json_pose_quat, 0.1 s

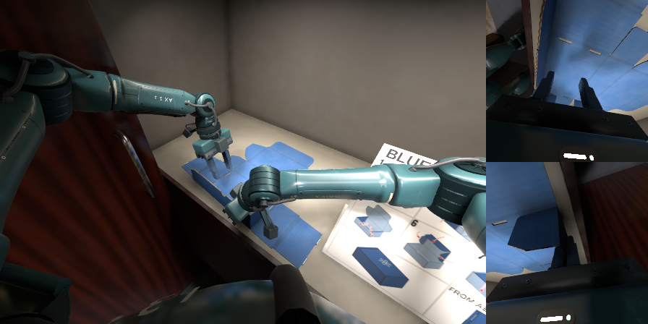R 405 94 38, 25 34 -91, -84 55 -2, 3. L 516 165 81, -15 -26 -95, 89 -45 -2, 48. Base. Head 12 42. Camera 109 16 505, 73 15 -67, 20 -98 0
{"right": {"position": [0.405, 0.094, 0.038], "rotation": [0.195, -0.466, 0.858, 0.095], "gripper": 0.003}, "left": {"position": [0.516, 0.165, 0.081], "rotation": [0.069, 0.840, 0.521, -0.133], "gripper": 0.048}, "base": [0.000, 0.000, 0.000], "head": [0.201, 0.739]}

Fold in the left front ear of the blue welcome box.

{"right": {"position": [0.404, 0.093, 0.020], "rotation": [0.188, -0.461, 0.861, 0.099], "gripper": 0.000}, "left": {"position": [0.523, 0.192, 0.094], "rotation": [0.037, 0.817, 0.570, -0.078], "gripper": 0.013}}
